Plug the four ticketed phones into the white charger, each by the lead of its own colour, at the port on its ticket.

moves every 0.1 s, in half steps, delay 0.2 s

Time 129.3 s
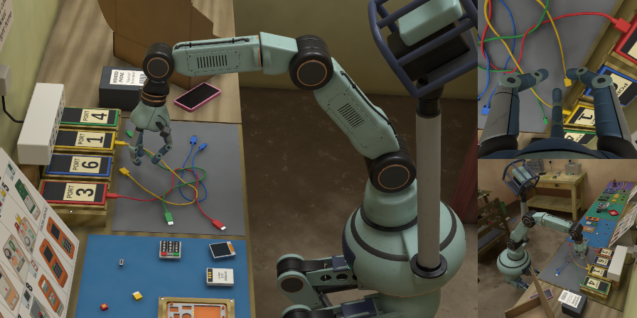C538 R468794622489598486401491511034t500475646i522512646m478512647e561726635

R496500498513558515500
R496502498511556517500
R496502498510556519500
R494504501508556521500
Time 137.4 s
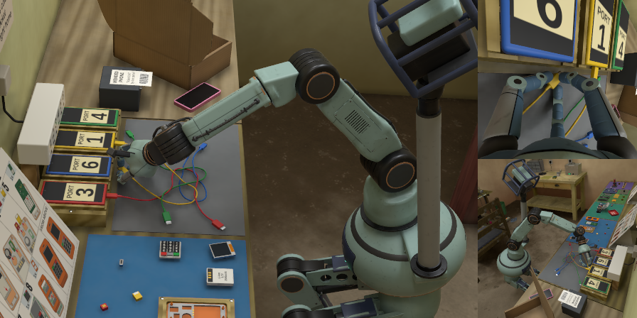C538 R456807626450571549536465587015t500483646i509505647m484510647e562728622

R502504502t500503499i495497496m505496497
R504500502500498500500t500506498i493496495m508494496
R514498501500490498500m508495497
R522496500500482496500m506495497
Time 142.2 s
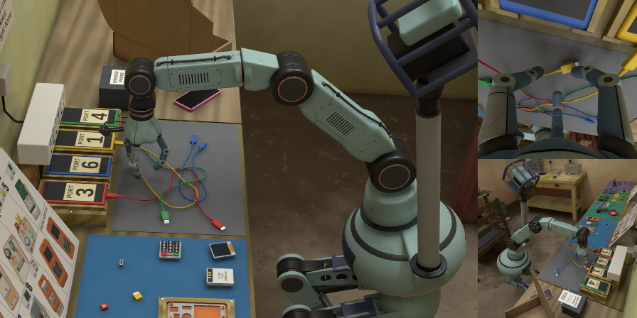C538 R467804624505600495530503595050t500467647i529517646m472516646e551737633

R496508500500514500500
R498508500
R498508500
R498506502
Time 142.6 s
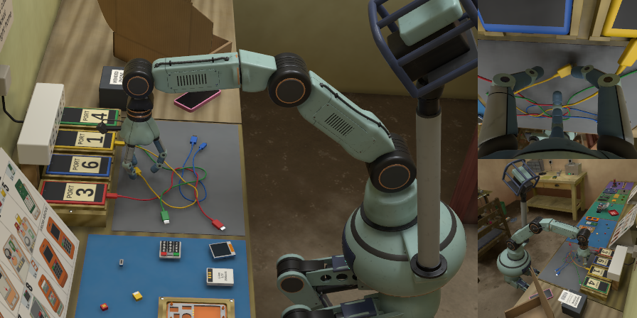C538 R466805624504600494544503590050t500467647i529517646m472516646e550738633

R498504502
R498504502
R500504502
R500504502i500500501
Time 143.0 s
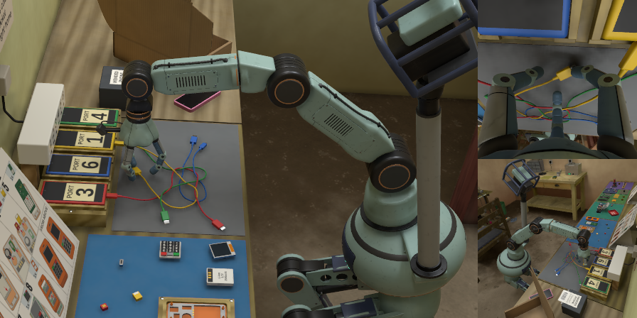C538 R465807625504600494544503590050t500467647i529517646m472516646e549739633

R500504500t500505500i501501501m504498500
R500504500
R500504500500500500500t500505500m504498500
Rt500505500m504498500
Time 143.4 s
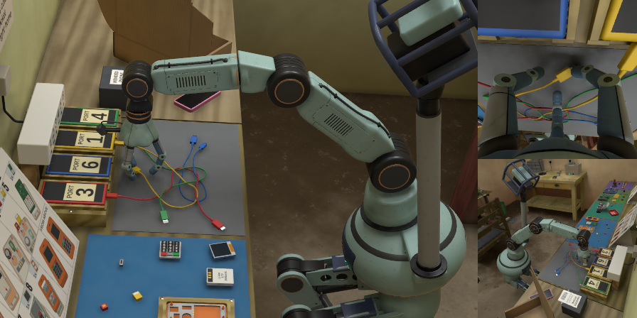C538 R465807625504600495544503590047t500470647i529517646m473515647e549739633

R500504498502500500500t500505500m504498500
Rt500505500m504498500
R500504498502500502500t500505500m504497500
R500506500t500505500m504497500
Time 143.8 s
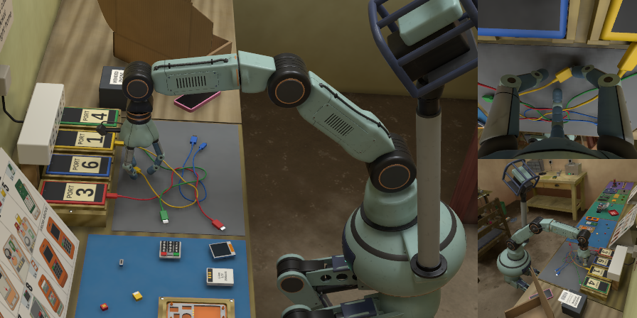C538 R465807625503600496544502590040t500476647i530517646m478513647e550739633

R500504500502500502500t500505500m504497500
R500502498502500502500t500505500m504498500
R502502498504500502500t500505500m504498500
R502502498504500502500t500505500m504498500
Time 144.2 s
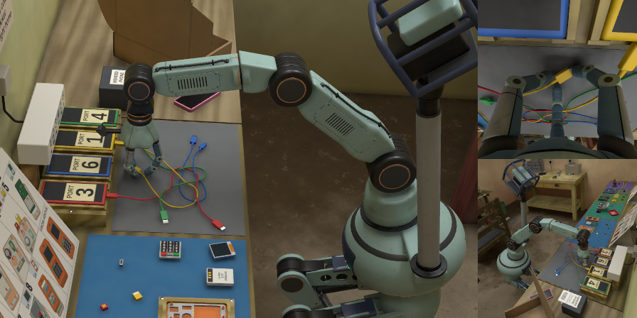C538 R465808625502600497544502590032t500482647i530518647m483510647e550738633

R500502498502500502500t500505500m504498500
R500502500502500502500t500505500m505498500
R500502500502500502500t500500499m505497500
R500502500502500502500t500499500m505497500
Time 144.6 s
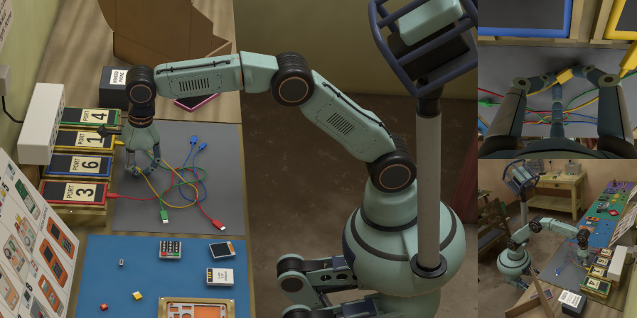C538 R465808625500600500544500590026t500488647i531518647m487507647e551737632

Rm505497500
Rt500503499i497498499m503499498
Rt500507497i492495498m506497496
Rt500510495i488493496m510495493
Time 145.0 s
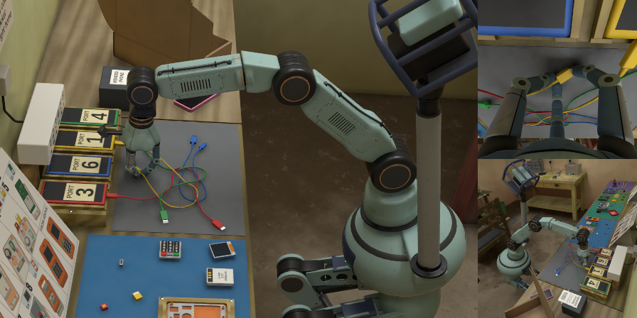C538 R465808625499600501544499590023t500487647i531518647m491505648e552736632

Ri487492496m511494493
Rt500508496
R500504500500500500500
Ri492495498
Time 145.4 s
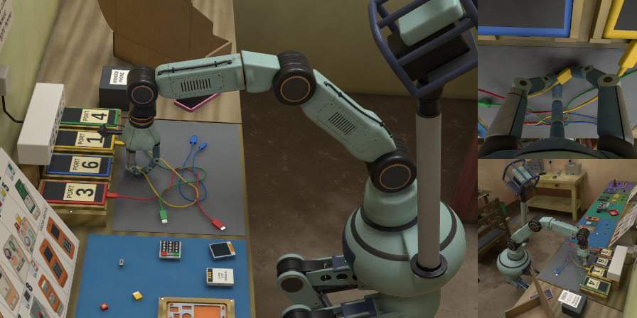C538 R465807625499600502544499590017t500490646i527516645m492504646e552736632

hold
R500504500
R500502500
R500498500
R500498500
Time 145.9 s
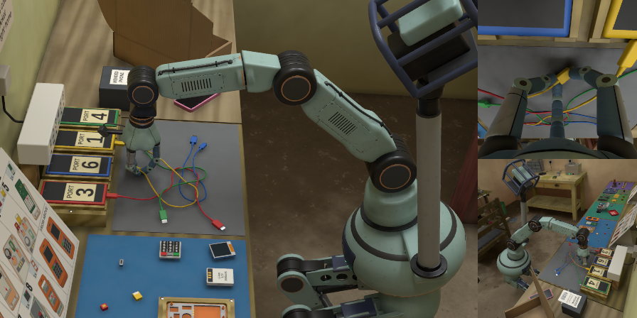C538 R465807625498600502544499590016t500490646i525514645m492504646e552736632

R500498500
hold
hold
hold
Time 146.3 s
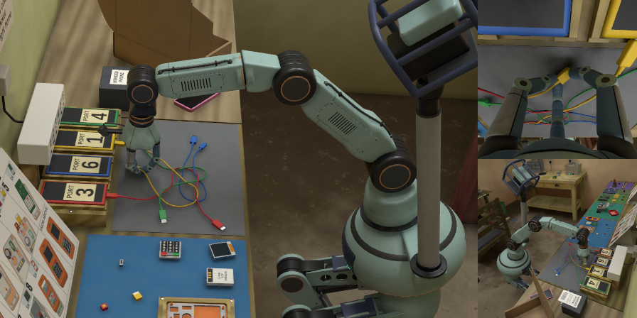C538 R465807625499600502544499590015t500491645i525514646m493505645e552736632

R498492498
R496482496500498500500
R491464491500490500500
R485448483500478500500
R476438476502464504500
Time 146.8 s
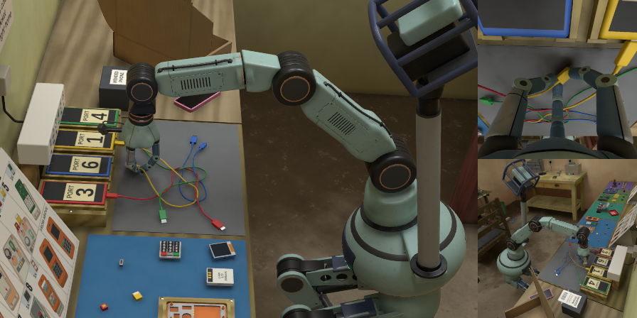C538 R465805624499600501543499590015t500491645i525514646m493505645e552736632

R471436468503454510500
R469446464504450520500
R467460465504450528500
R467470467507452534500
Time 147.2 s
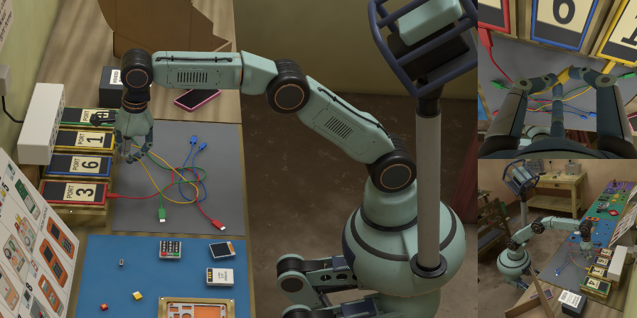C538 R460792619495600502519499598015t500491645i525514646m493505645e548741629

R465478469509454539500
R463486469512456543500
R457490469512460545500
R447494472514464545500
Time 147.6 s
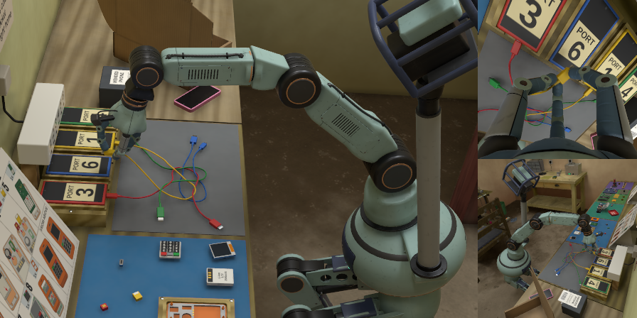C538 R451785612470595501482493598015t500491645i525514646m493505645e555733627

R440498475516470543500
R440500479511478533500
R445502485506486524500
R457504492503492514500
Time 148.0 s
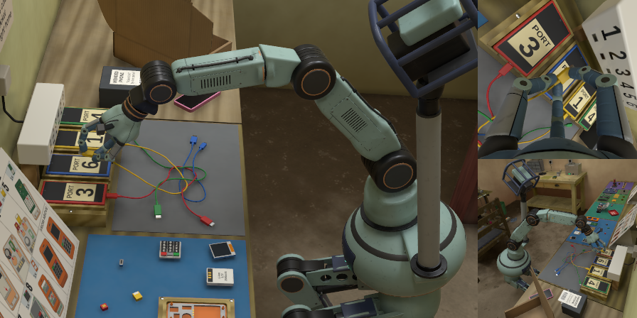C538 R439783606441581498461474588015t500491645i525514646m493505645e560728626

R476502496
R490500499
hold
hold
